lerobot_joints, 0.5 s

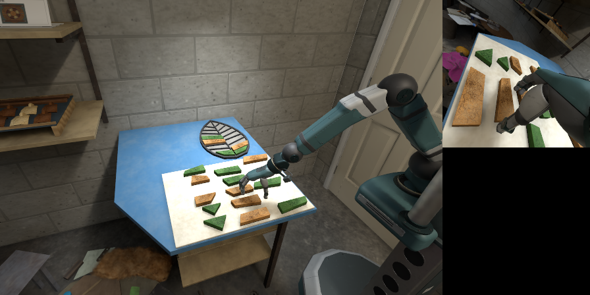R joints -66 35 105 0 10, 287 562 57, -7 9 -99, 53 85 4, 77, tips 15 -5 124, 21 87 125, 4 88 125. Torso joints 567. Base. Camera -297 914 711, 79 -28 -54, -32 -95 2
{"j1.pos": -66.1, "j2.pos": 34.9, "j3.pos": 105.3, "j4.pos": 0.1, "j5.pos": 10.0, "grip.pos": 80, "thumb_x.pos": 15.2, "thumb_y.pos": -4.6, "thumb_z.pos": 124.5, "index_x.pos": 21.1, "index_y.pos": 87.0, "index_z.pos": 125.4, "middle_x.pos": 4.1, "middle_y.pos": 87.7, "middle_z.pos": 125.1, "t1.pos": 566.8, "forward.pos": 0.0, "left.pos": 0.0, "turn_left.pos": 0.0}

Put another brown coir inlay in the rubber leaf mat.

{"j1.pos": -52.2, "j2.pos": 36.9, "j3.pos": 101.8, "j4.pos": 0.7, "j5.pos": 19.8, "grip.pos": 66, "thumb_x.pos": 15.2, "thumb_y.pos": 6.1, "thumb_z.pos": 124.7, "index_x.pos": 21.1, "index_y.pos": 83.8, "index_z.pos": 125.4, "middle_x.pos": 4.1, "middle_y.pos": 85.1, "middle_z.pos": 125.1, "t1.pos": 566.8, "forward.pos": -0.1, "left.pos": 0.0, "turn_left.pos": 0.0}
